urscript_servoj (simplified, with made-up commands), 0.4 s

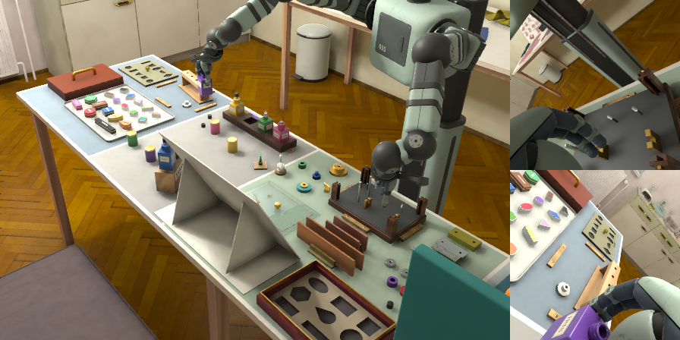R joints 112 12 20 59 69 -22 38, 584 -385 163, 1 0 -100, 0 -100 0, 34, tips 13 15 104, 20 62 106, 5 62 105, -9 36 47. L joints 115 26 -29 71 -67 -67 -112, 412 387 124, 0 0 -100, 64 77 0, 36, tips 13 -15 104, 20 -63 105, 5 -64 105, -8 -34 55. Torso joints 743. Base. Camera 1197 1226 942, -37 -74 -56, -89 45 0
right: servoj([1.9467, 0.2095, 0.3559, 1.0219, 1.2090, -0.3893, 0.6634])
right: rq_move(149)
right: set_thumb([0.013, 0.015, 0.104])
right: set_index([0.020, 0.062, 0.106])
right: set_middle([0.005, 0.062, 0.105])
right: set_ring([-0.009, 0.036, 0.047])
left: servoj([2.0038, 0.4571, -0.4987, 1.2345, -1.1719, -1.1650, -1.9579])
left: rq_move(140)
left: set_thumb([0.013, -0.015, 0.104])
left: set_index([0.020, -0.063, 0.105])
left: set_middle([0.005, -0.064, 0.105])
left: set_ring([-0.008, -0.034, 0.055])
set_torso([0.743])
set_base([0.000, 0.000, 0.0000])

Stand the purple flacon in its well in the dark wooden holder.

right: servoj([1.9456, 0.2112, 0.3544, 1.0193, 1.2074, -0.3905, 0.6610])
right: rq_move(194)
right: set_thumb([0.014, 0.037, 0.099])
right: set_index([0.019, 0.050, 0.103])
right: set_middle([0.005, 0.051, 0.102])
right: set_ring([-0.008, 0.036, 0.047])
left: servoj([2.0057, 0.4525, -0.5012, 1.2386, -1.1719, -1.1616, -1.9575])
set_base([-0.007, 0.017, -0.0279])
